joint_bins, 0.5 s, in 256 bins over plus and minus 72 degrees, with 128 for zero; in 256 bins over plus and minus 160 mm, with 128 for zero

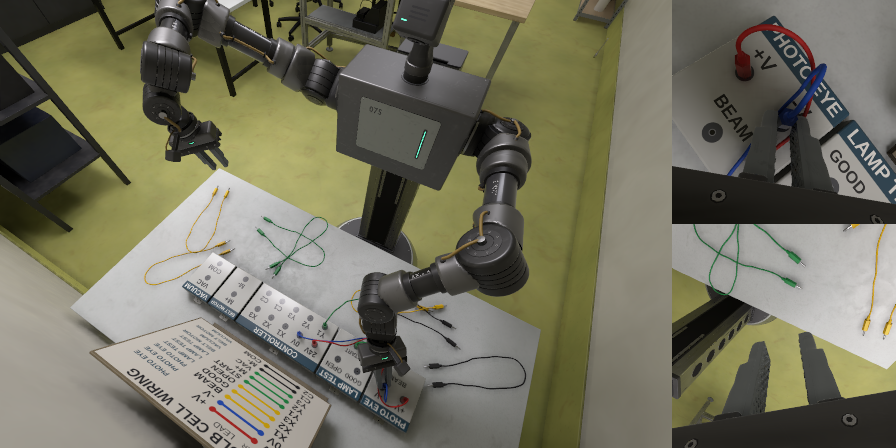R joints 146 53 -137 109 -80 45 104, 409 -398 332, -19 21 -96, 50 -82 -28, 26. L joints 100 8 -133 83 -65 -18 -154, 658 236 84, 44 36 -82, 64 -77 0, 13. Torso joints 739. Base. Camera 787 137 946, -49 -22 -84, -45 89 3

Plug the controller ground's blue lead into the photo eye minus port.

128 128 128 128 128 128 128 60 126 128 127 126 129 127 127 0 128 128 128 128
